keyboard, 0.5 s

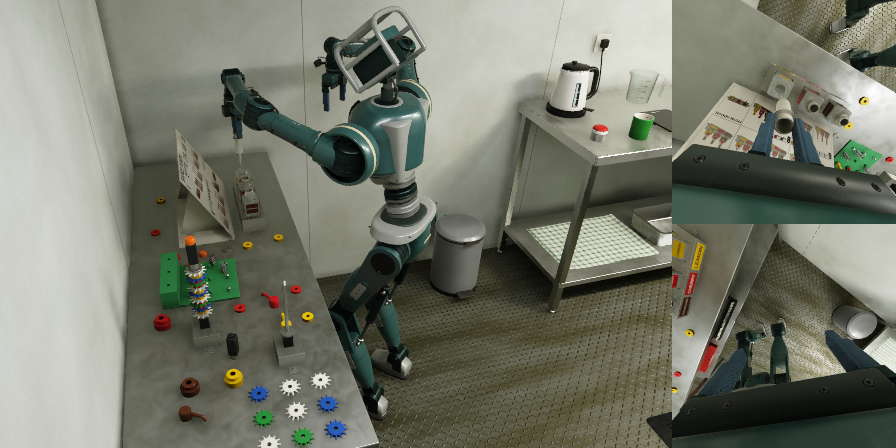R -7 805 2019, 0 100 0, 49 0 87, 110. L -359 872 1892, 0 100 0, 47 0 -88, 24. Base. Camera 1157, 0 56 83, 100 0 0

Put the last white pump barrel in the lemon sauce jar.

L> d2 f58 w10 x5
